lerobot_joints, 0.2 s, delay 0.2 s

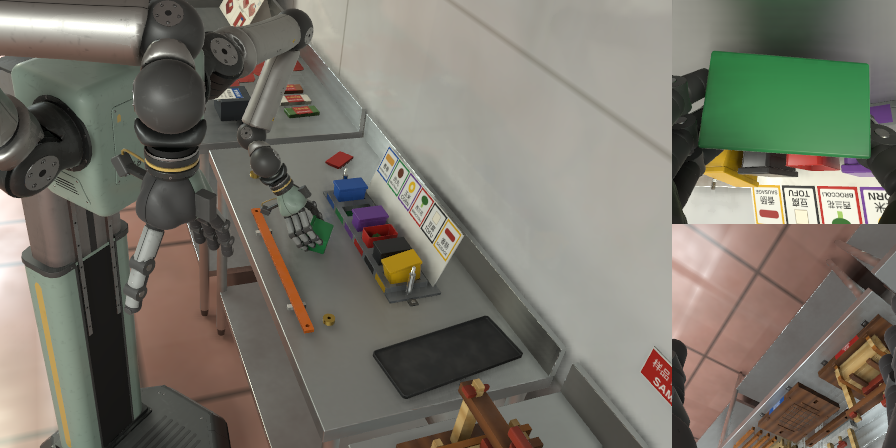R joints -15 147 35 101 -84 55 40, 456 -309 549, 0 0 -100, 0 100 0, 126, tips 0 -75 145, 23 74 147, 0 74 147, -23 74 147. L joints 50 94 -144 129 54 -35 -19, 241 465 50, 59 21 -78, -30 95 3, 81, tips 0 51 145, 23 -49 147, 0 -47 147, -23 -47 147. Torso joints 818. Base. Camera 900 -799 1101, -35 73 -58, 86 50 11
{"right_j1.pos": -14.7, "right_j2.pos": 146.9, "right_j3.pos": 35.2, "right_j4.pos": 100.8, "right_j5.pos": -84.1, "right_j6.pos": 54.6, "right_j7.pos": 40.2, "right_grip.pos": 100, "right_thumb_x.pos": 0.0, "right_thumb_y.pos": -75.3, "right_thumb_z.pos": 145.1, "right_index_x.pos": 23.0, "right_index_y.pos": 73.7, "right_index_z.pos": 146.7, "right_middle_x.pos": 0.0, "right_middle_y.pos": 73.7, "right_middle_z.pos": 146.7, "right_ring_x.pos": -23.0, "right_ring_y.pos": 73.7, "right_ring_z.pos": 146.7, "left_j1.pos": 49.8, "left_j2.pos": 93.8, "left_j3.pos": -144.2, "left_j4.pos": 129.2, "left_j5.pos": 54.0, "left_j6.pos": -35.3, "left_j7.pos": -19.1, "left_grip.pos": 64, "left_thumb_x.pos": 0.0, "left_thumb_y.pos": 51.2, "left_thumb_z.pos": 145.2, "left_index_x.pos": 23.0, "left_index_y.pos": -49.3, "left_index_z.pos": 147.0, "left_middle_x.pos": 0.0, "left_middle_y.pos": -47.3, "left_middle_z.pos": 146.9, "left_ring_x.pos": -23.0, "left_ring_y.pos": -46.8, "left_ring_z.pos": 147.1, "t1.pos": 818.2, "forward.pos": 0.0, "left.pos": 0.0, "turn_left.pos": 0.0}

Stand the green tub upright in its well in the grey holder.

{"right_j1.pos": -14.7, "right_j2.pos": 147.2, "right_j3.pos": 35.1, "right_j4.pos": 100.5, "right_j5.pos": -84.2, "right_j6.pos": 54.7, "right_j7.pos": 39.9, "right_grip.pos": 100, "right_thumb_x.pos": 0.0, "right_thumb_y.pos": -75.3, "right_thumb_z.pos": 145.1, "right_index_x.pos": 23.0, "right_index_y.pos": 73.6, "right_index_z.pos": 146.8, "right_middle_x.pos": 0.0, "right_middle_y.pos": 73.6, "right_middle_z.pos": 146.8, "right_ring_x.pos": -23.0, "right_ring_y.pos": 73.6, "right_ring_z.pos": 146.8, "left_j1.pos": 51.2, "left_j2.pos": 106.5, "left_j3.pos": -119.4, "left_j4.pos": 134.2, "left_j5.pos": 1.7, "left_j6.pos": -38.6, "left_j7.pos": 0.9, "left_grip.pos": 52, "left_thumb_x.pos": 0.0, "left_thumb_y.pos": 38.2, "left_thumb_z.pos": 145.5, "left_index_x.pos": 23.0, "left_index_y.pos": -39.7, "left_index_z.pos": 147.0, "left_middle_x.pos": 0.0, "left_middle_y.pos": -37.7, "left_middle_z.pos": 146.7, "left_ring_x.pos": -23.0, "left_ring_y.pos": -36.8, "left_ring_z.pos": 146.9, "t1.pos": 816.9, "forward.pos": 0.0, "left.pos": -0.1, "turn_left.pos": 0.0}
